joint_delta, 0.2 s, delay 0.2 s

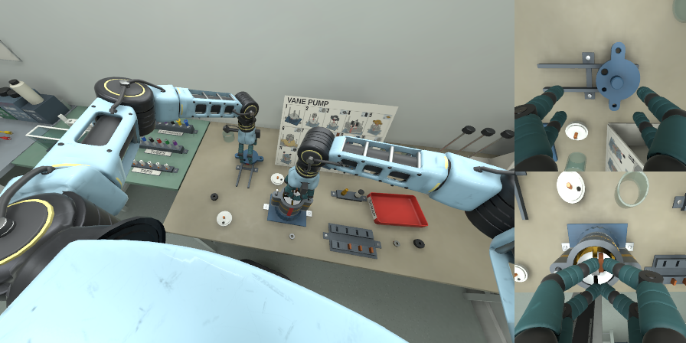R joints 84 19 -100 102 -97 80 -18, 398 -2 939, -1 0 -100, 21 -98 0, 0, tips 19 -7 130, 19 9 130, -19 5 130, -19 -5 130. L joints 86 38 -110 76 -87 67 50, 543 233 883, 0 0 -100, 98 20 0, 88, tips 18 52 131, 19 -52 131, -19 -53 131, -19 52 131. Torso joints 759. Base. Head 21 57. Camera 120 27 1446, 51 20 -84, 37 -93 0

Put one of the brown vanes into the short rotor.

R498500498502495496501499t500513494i500479489m500479488r500521488 L500500500500500500500499i500500500m500500500r500500500 B500500500
